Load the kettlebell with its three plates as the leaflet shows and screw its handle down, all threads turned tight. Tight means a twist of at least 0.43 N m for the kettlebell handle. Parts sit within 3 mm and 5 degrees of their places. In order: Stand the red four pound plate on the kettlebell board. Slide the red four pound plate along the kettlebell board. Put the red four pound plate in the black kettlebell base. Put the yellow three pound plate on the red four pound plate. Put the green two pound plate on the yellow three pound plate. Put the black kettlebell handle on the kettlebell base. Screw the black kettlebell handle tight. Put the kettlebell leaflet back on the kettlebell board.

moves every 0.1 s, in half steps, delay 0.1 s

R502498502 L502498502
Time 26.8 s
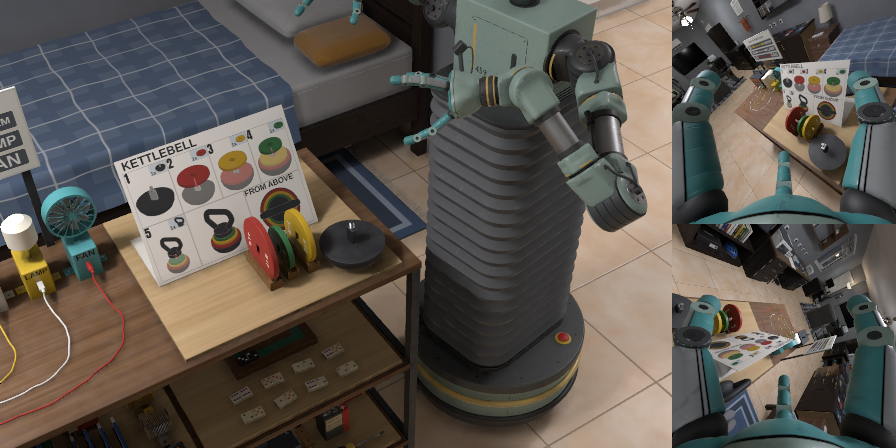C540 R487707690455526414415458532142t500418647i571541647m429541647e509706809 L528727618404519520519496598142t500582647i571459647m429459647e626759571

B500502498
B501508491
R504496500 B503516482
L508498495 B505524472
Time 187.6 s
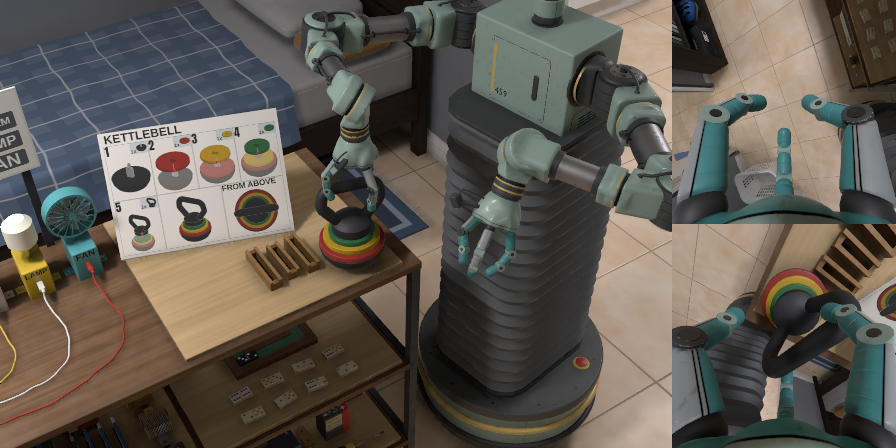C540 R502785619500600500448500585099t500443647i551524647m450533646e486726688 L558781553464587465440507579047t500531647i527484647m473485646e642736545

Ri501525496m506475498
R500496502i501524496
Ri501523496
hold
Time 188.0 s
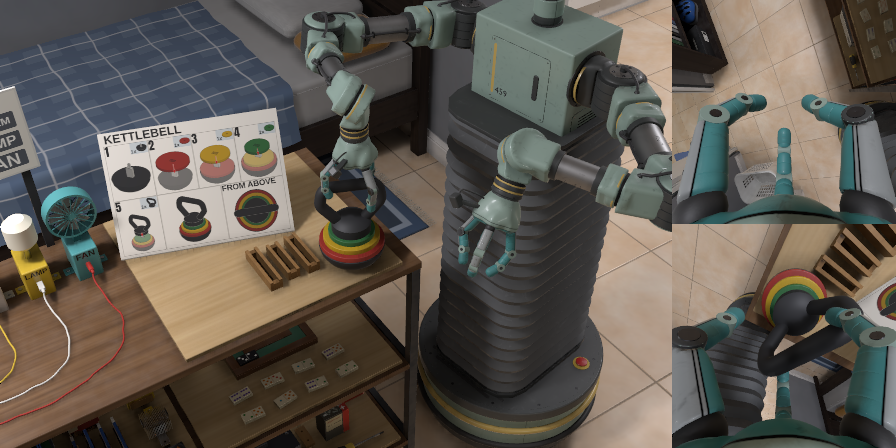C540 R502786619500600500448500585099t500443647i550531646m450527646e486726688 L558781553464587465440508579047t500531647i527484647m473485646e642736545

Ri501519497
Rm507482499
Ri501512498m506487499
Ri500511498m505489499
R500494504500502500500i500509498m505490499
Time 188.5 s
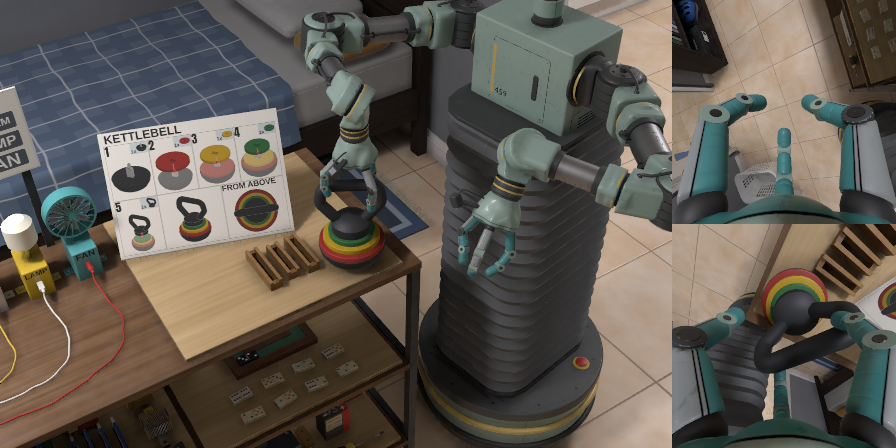C540 R502786619500600500449500586099t500443647i550538646m451521646e486726688 L558781553465587465440508579047t500531647i527484647m473485646e642736545

R502494504500496500500i500508499m504491500
R505492506500486500500i499506499m504492500
R507488507500478502500i499505499m504494500
R507472507500472502500i499503500m503496500
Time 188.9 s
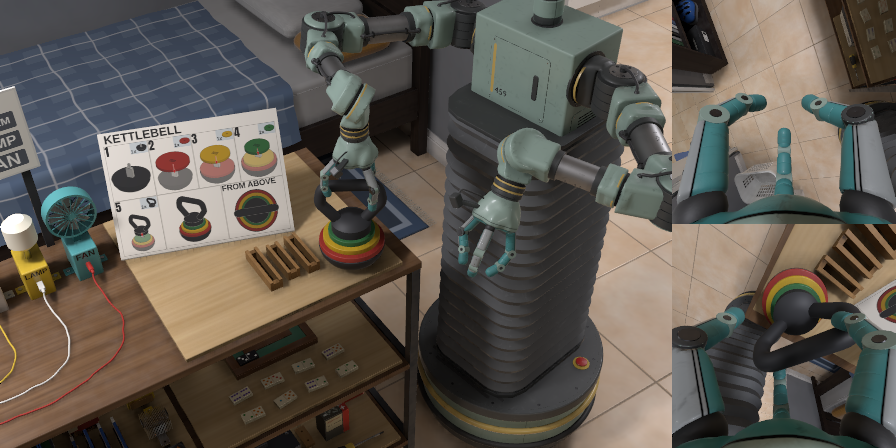C540 R502785619500600500444500583099t500443647i550539646m452519647e486726688 L558781553465587465440508579047t500531647i527484647m473485646e642736545

R507454509500470500500i498500500m502499500
R499430512498476500500i498497500m501502499
R490414519496486502500i499492501m498508500
R467410534493500507500i500490501m497510500
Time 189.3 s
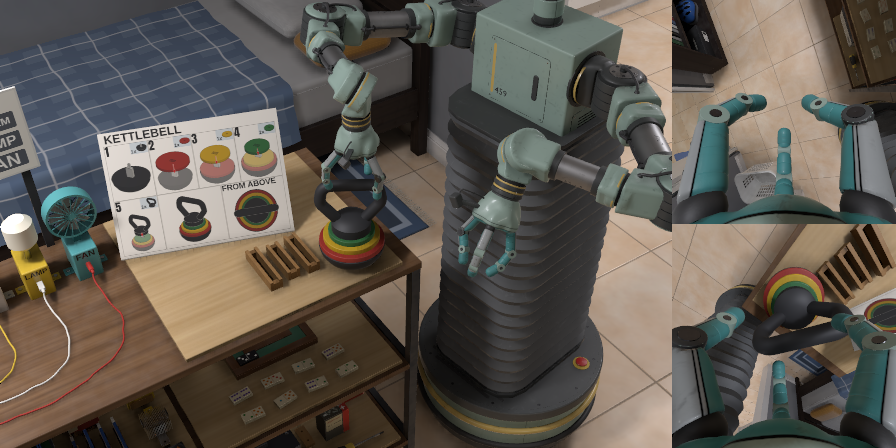C540 R503778620500600499432500573096t500443647i548539646m454518647e487721689 L558781553464587465439507579047t500531647i527484647m473485646e642736545

R447420550489510511500i501491501m497509500
R423438567483518514500
R406454580478524516500e478500613
R397464587476528517500
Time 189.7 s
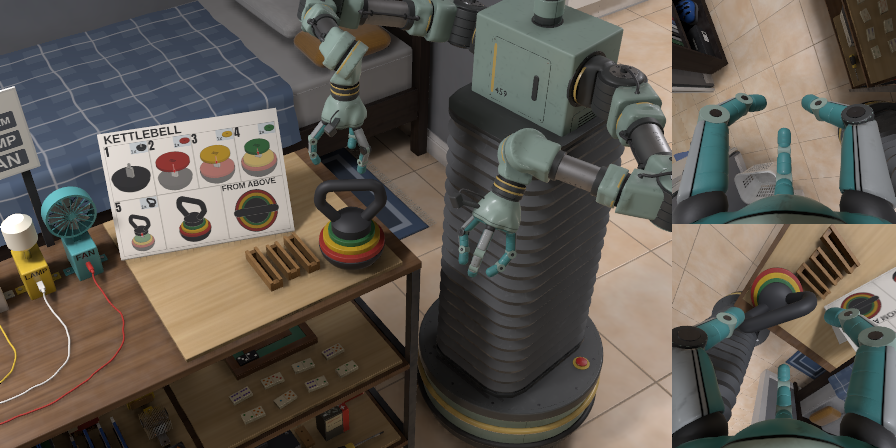C540 R494765627493600493436501577098t500443647i550529647m451528647e486713699 L558781553464587465440507579047t500531647i527484647m473485646e642736545

R393468590474530517500
R393468590474530517500
R393468590472528517500
R395468590471528515500
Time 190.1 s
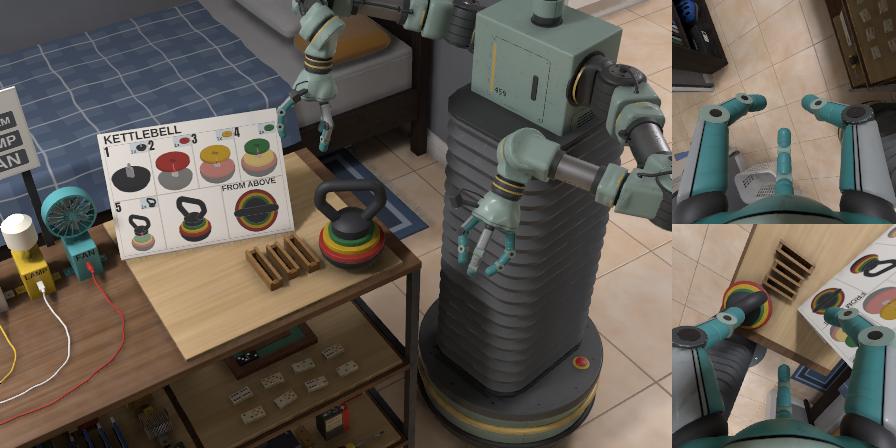C540 R475760641482596480449508586098t500443647i550529647m451528647e483715720 L558781553465587465440508579047t500531647i527484647m473485646e642736545

R395468588471528515500
R395468588469528513500
R393468588469528513500
R393468588467526512500
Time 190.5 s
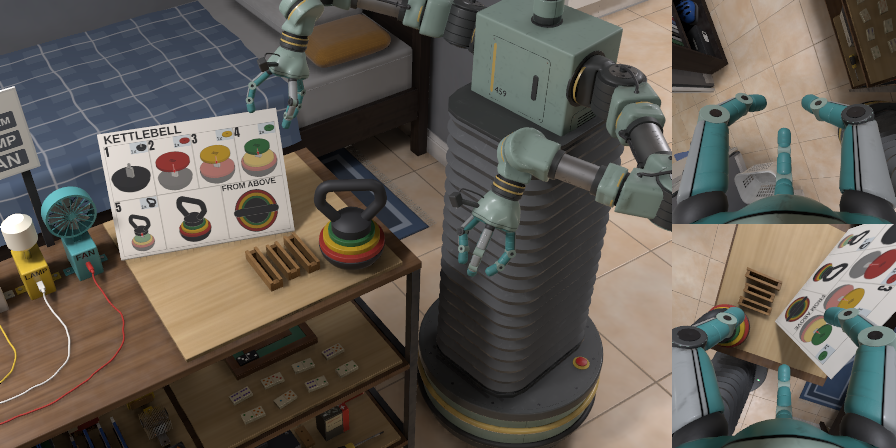C540 R457755655470590468462520590098t500443647i550529647m451528647e484719740 L558781553464587465440508579047t500531647i527484647m473485646e642736545

R393470588467526512500
R397474587467524510500
R398484585467524510500
R404500581469522509500
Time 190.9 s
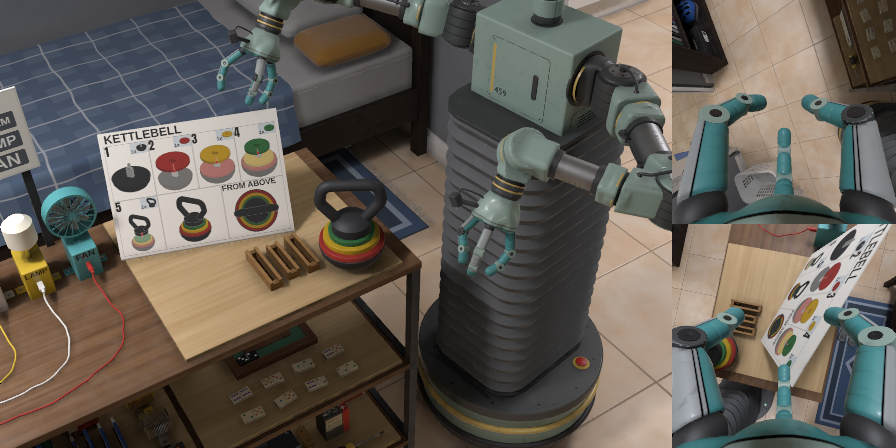C540 R439750669460581457473535590098t500443647i550529647m451528647e488726755 L558781553465587465440508579047t500531647i527484647m473485646e642736545

R410522576473518507500
R419540567479514506500
R430550558486510503500
R448544544490506503500
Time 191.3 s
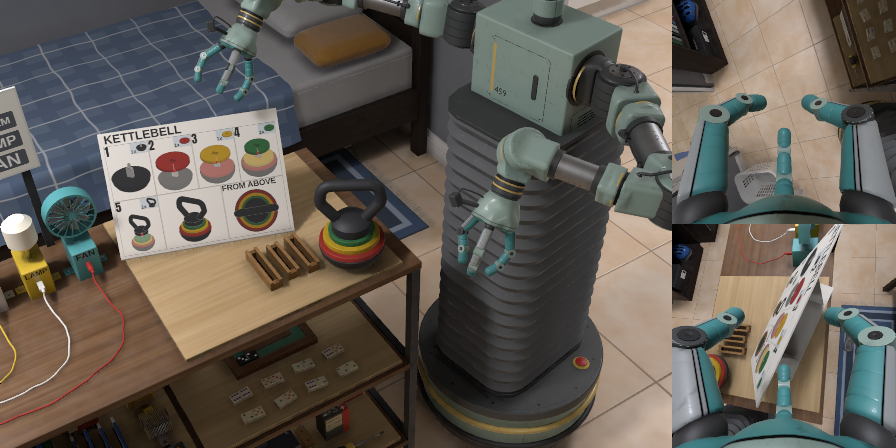C540 R423754681453572449481548586098t500443647i550529647m451528647e492732764 L558781553465587465440508579047t500531647i527484647m473485646e642736545

R465532530
R482516518
hold
hold
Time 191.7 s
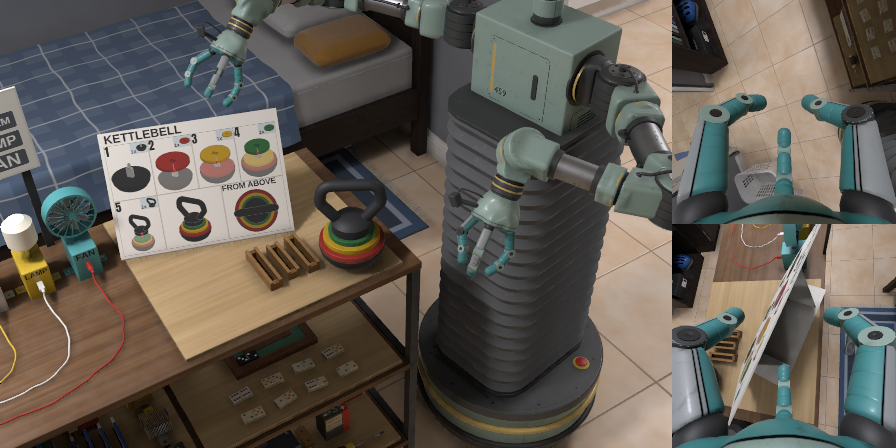C540 R417760686451570448482550585098t500443647i550529647m451528647e493735767 L557781553465587465440508579047t500531647i527484647m473485646e642736545

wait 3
R504498498
R506496497
hold
R506496497
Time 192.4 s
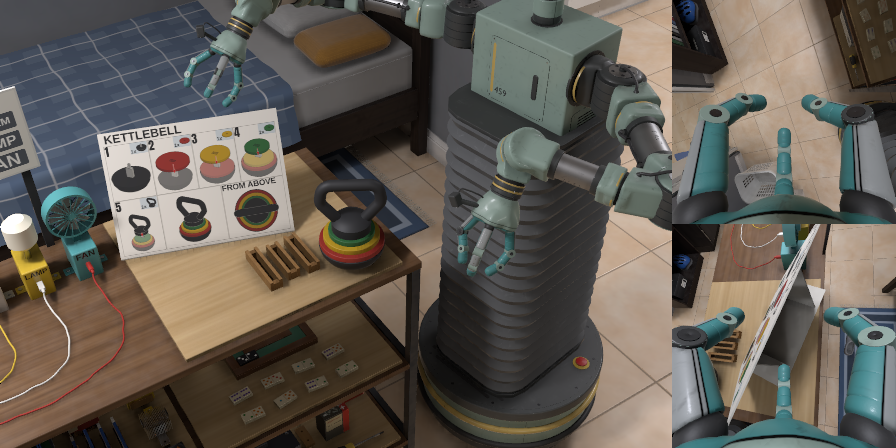C540 R417760686451570448482550585098t500443647i550529647m451528647e493735767 L558781553465587465440508579047t500531647i527484647m473485646e642736545

hold
hold
R500502496t500504500i497498500m504498500
R495506492t500512500i490494500m510494500
R489516487i490494500m510494500
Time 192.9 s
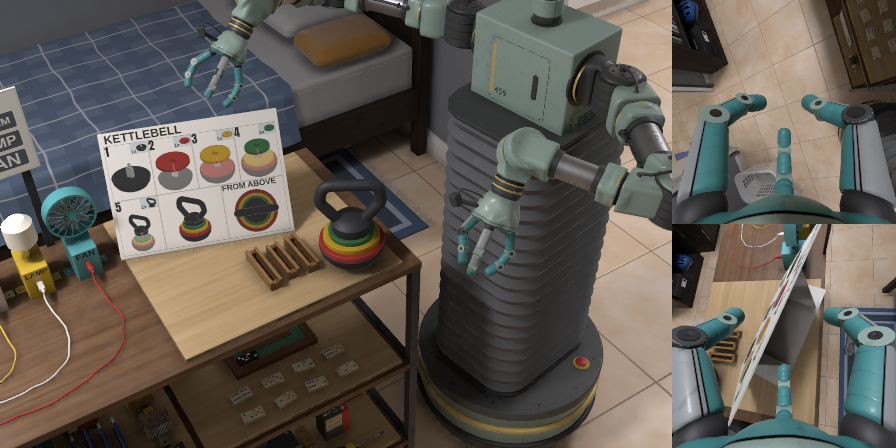C540 R417760686451570448482550585097t500444647i549528647m451528647e493735767 L558781553465587465440508579047t500531647i527484647m473485646e642736545

R482522480500500502500t500509500i490494500m510494500
R477530476t500511500i490494500m510494500
R475532474500502502500t500511500i490494500m510494500
R477532474t500512500i489494500m510494500
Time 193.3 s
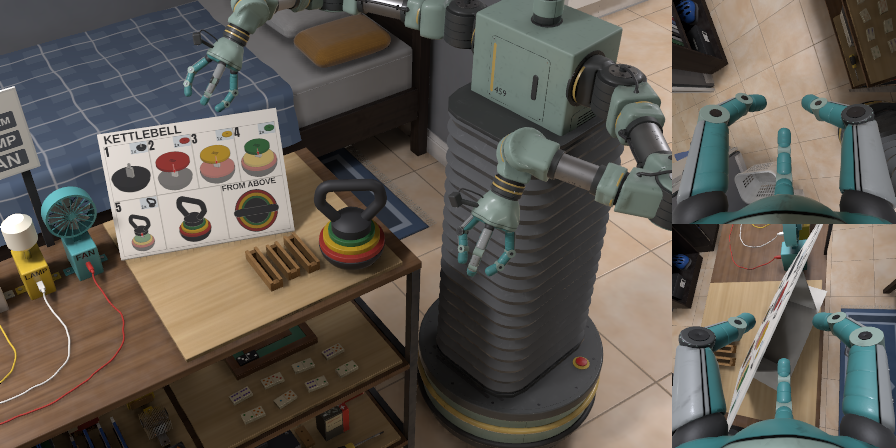C540 R414764683451570448482550585069t500457647i537521647m464521647e491736764 L558781553465587465440508579047t500531647i527484647m473485646e642736545

R477532474t500504499i494497499m505497499
R479532474t500514496i482490494m518490494
R479532474t500502499i497498499m503498499
R479530474t500511497i488493495m512493495
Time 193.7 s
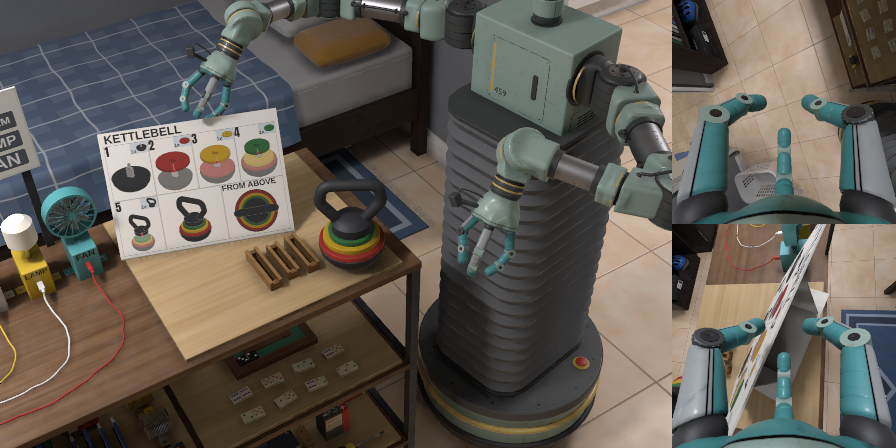C540 R410770679450570449482550585044t500469646i525515645m475515645e489738759 L558781553465587465440508579047t500531647i527484647m473485646e642736545

R479528476t500496502i506503503m494503503
R484522482
R491514487
R497506494
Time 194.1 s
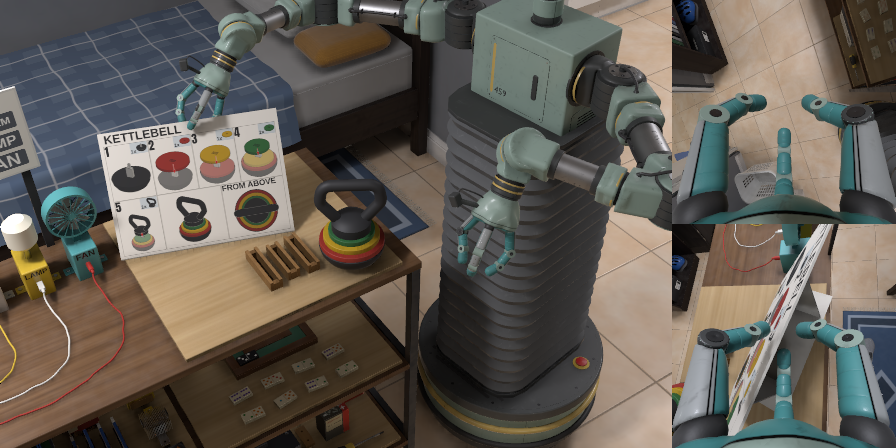C540 R406775674450570449482550585038t500472646i523513646m477513645e487740754 L558781553465587465440508579047t500531647i527484647m473485646e642736545

hold
hold
R502496500
hold
hold
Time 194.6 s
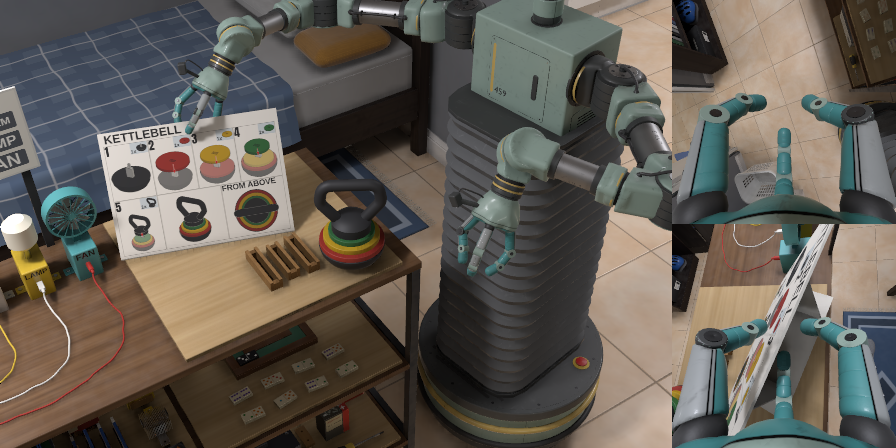C540 R405776674450570449482550585044t500470646i526515647m474515647e486741753 L558781553465587465440508579047t500531647i527484647m473485646e642736545

Rt500504500i495497500m504498500
hold
Rt500505500m504498500
Rt500504500i495497500m504498500
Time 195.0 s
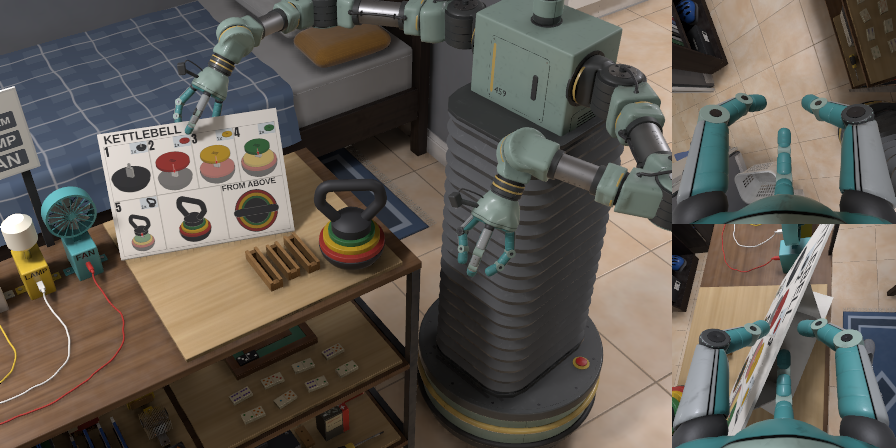C540 R405776673450570449482550585038t500473646i523513647m477513647e486741753 L558781553465587465439508579047t500531647i527484647m473485646e642736545

Rt500504500i495497500m504498500
Rt500504500i495497500m504498500
Rt500504500i495497500m504497500
Rt500504500i495497500m504497500
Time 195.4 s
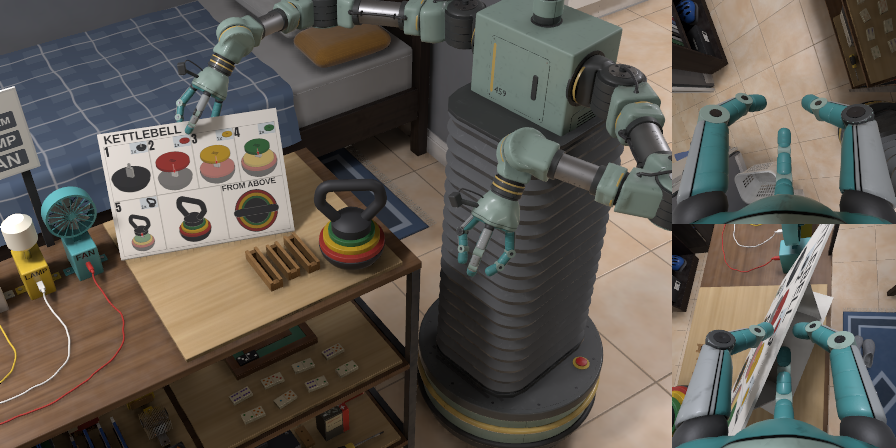C540 R405776673450570449482550585026t500478646i517510647m482511647e486741753 L558781553465587465440508579047t500531647i527484647m473485646e642736545

Rt500504500i495497500m504497500
Rt500504500i495497500m505498500
Rt500504500i495497500m505498500
Rt500504501i495497500m505498500
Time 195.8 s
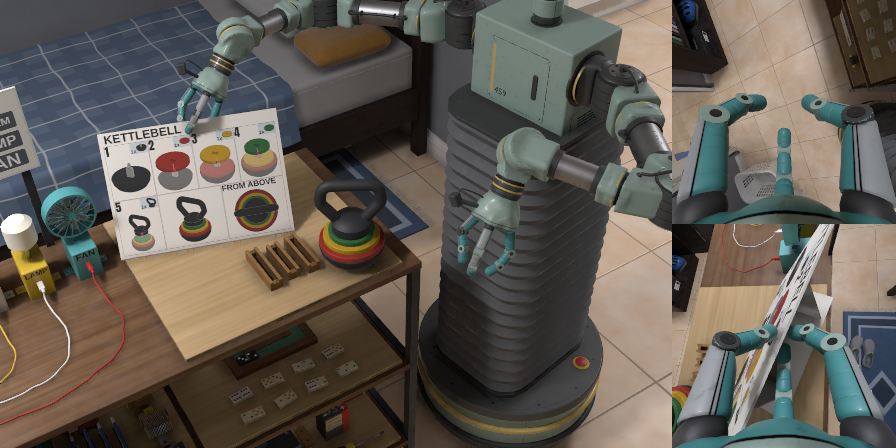C540 R405776673450570449482550585014t500483646i511506647m486508647e486741753 L558781553465587465440508579047t500531647i527484647m473485646e642736545

Rt500499500i495497500m505497500
Rt500499500i494497500m505497500
Ri496498499m505497499
Rm505497499
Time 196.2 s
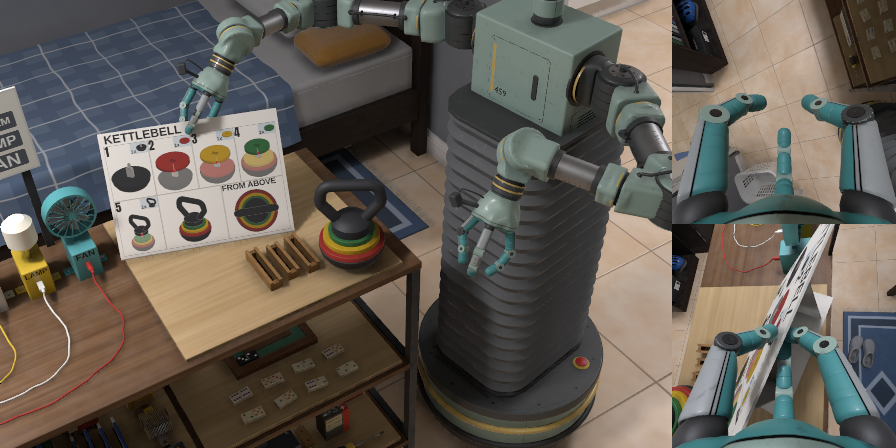C540 R405776673450570449482550585006t500483647i506503648m492505647e486741753 L558781553465587465440508579047t500531647i527484647m473485646e642736545

Rt500504498i495497497m504498497
Rt500509496i489494493m510495494
Rt500514493i482491488m516492489
Rt500515493i480490486m519491487
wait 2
R504496500502500500500
R505492493504500502500
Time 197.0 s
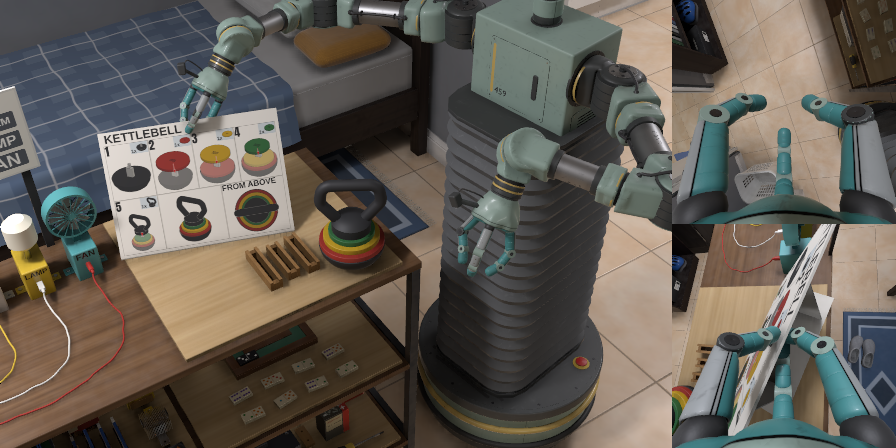C540 R405776673450570449482550585000t500487646i504501646m494502646e486741752 L558781553465587465440508579047t500531647i527484647m473485646e642736545

R508486481508500501500
R510476465514500502500
R515468448521500504500e482468442
R516464438527500505500e480458428
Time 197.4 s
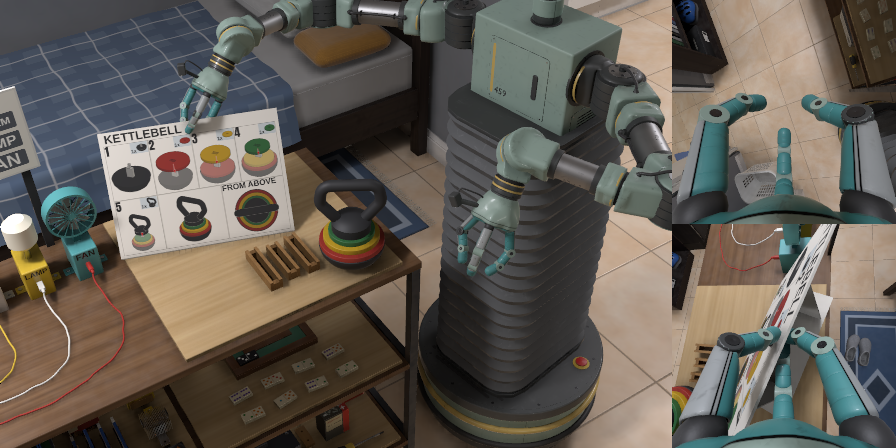C540 R405775671450572451482547587000t500488645i504501646m494502646e485739750 L557781553465587465440508579047t500531647i527484647m473485646e642736545

R519464430529500507500
R518464428529500507500
R519466430529500507500
R519468434527498507500
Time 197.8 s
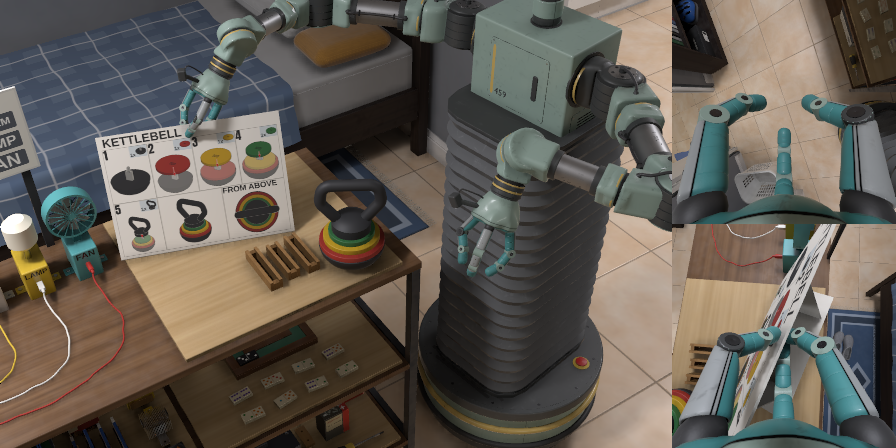C540 R407770661448576463481532593000t500488645i504501646m494502646e482733739 L558781553465587465439508579047t500531647i527484647m473485646e642737545

R522470441523496506500m518491488
R527470453519492504500
R534474462512486503500
R541480471506480501500
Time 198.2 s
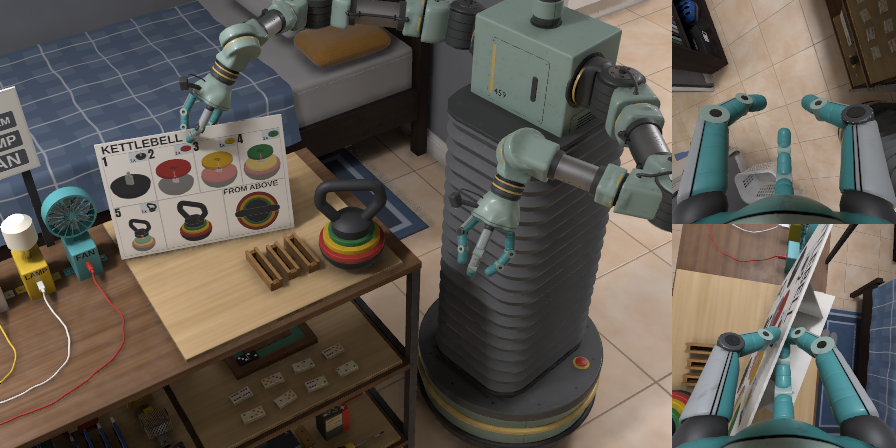C540 R410766651446579473478518596000t500488646i504501646m494502646e481727727 L557781553465587465440508579047t500531647i527484647m473485646e642736545

R550486475502474502500
R554490476500470500500
R556494476498468500500
R554494476498468500500
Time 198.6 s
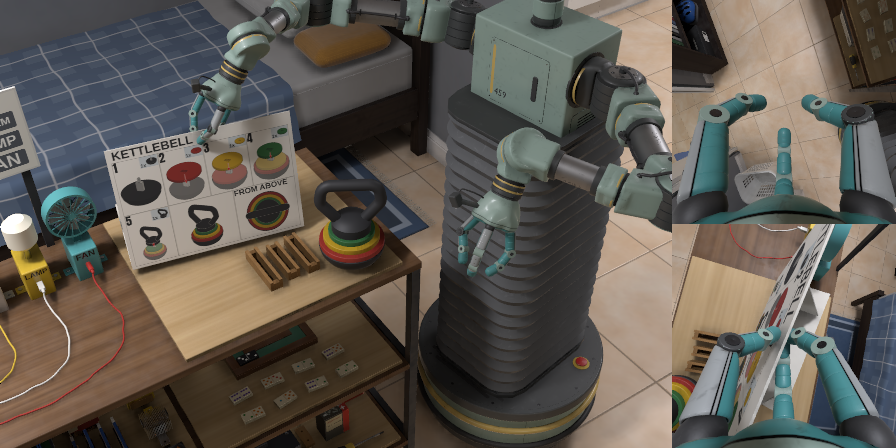C540 R417764646449580468466515593000t500488646i504501646m494502646e481725727 L558781553465587465440508579047t500531647i527484647m473485646e642736545

R546496481500474500500
R535496486500480500500
R523496491
hold
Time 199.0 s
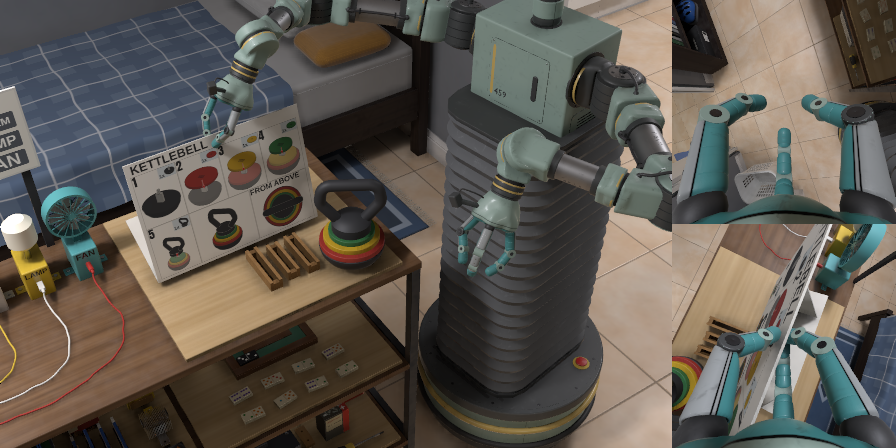C540 R424764642454580461453515587000t500488646i504501646m494502646e481726730 L558781553465587465439508579047t500531647i527484647m473485646e642736545

hold
hold
hold
hold
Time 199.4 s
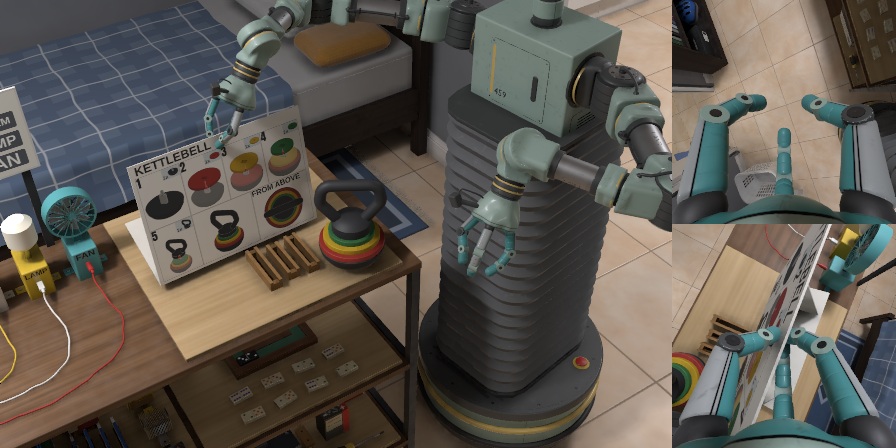C540 R426764641455580459450515585000t500488645i504501646m494502646e481726730 L558781553465587465439508579047t500531647i527484647m473485646e642736545

hold
hold
hold
R502498504
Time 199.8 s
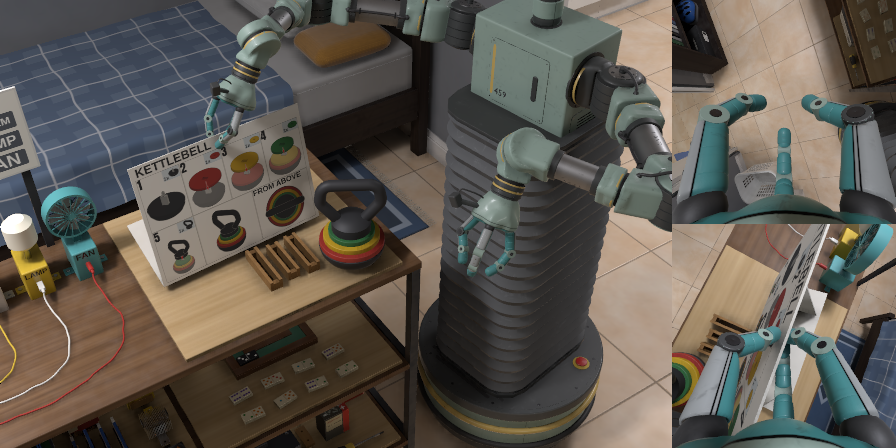C540 R426764641455580459450515585000t500488645i504501646m494502646e481726730 L558781553465587465440508579047t500531647i527484647m473485646e642736545

R501502506
R499508508500502500500
R497514510500504500500
R494516517496506498500
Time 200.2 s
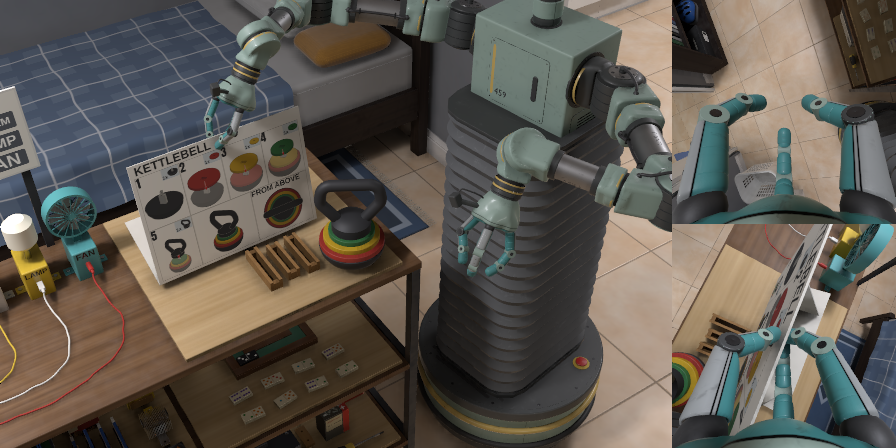C540 R426765642455580459450515585000t500488645i504501646m494502646e481727730 L558781553465587465440508579047t500531647i527484647m473485646e642736545

R487520528492506497500
R480518540485504492500
R473520551481502488500
R470520558478500486500
